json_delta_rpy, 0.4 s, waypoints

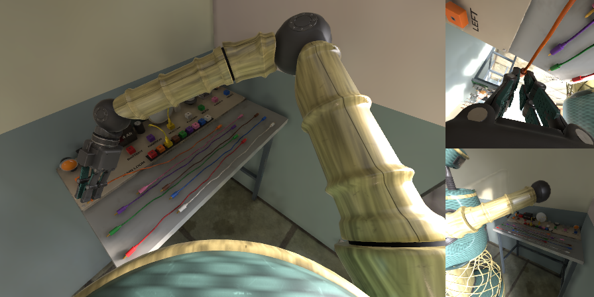R 378 387 100, -58 36 -73, -46 -88 -6, 11. Base. Camera 129 3 567, 68 2 -73, 3 -100 0

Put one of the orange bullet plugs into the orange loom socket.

{"arm": {"position": {"x": 18.5, "y": -4.5, "z": 60.8}, "rotation": {"roll": -3.7, "pitch": -13.4, "yaw": 12.6}, "grip": 0.00}}
